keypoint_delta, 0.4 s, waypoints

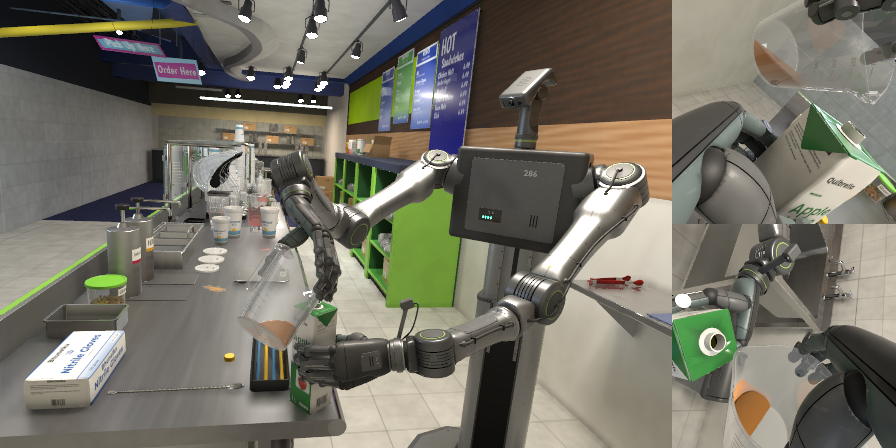R -68 261 739, -38 77 -52, 90 17 -41, 114, tips 18 -4 148, 26 134 142, 6 125 149, -14 123 145, -33 122 123. L -18 420 797, -69 24 68, 71 0 71, 61, tips 18 -16 148, 24 -95 149, 5 -96 149, -15 -96 144, -33 -106 130. Camera 559, 1 19 98, 100 -6 0

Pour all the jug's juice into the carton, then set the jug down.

R502501503509497491485493501t499517501i500474507m500481501r500500500l500500500 L500500500490500489511501510t501466493i499519497m501509498r500506499l500499500
